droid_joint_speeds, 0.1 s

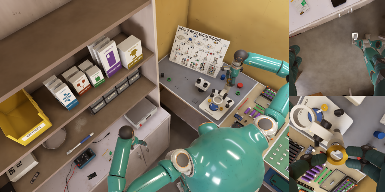R joints 97 86 -73 108 -73 92 -111, 422 -318 222, 0 1 -100, 91 -42 0, 30, tips 0 -25 130, 12 22 130, -12 22 130. L joints 116 131 -96 138 -73 93 -61, 223 421 204, 0 0 -100, 0 -100 0, 126, tips 0 75 145, 12 -74 147, -12 -74 147. Torso joints 477. Base. Camera -198 390 1350, 54 -11 -84, -33 -94 -9

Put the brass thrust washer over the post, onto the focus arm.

[-0.01, 0.01, 0.00, 0.03, -0.01, -0.02, 0.01, 0.88, 0.000, 0.000, 0.000, 0.000, 0.000, 0.000, 0.000, 0.000, 0.000, 0.00, 0.01, 0.00, 0.00, 0.00, 0.00, -0.01, 0.00, 0.000, 0.000, 0.000, 0.000, 0.000, 0.000, 0.000, 0.000, 0.000, 0.000, 0.000, 0.000, 0.00]
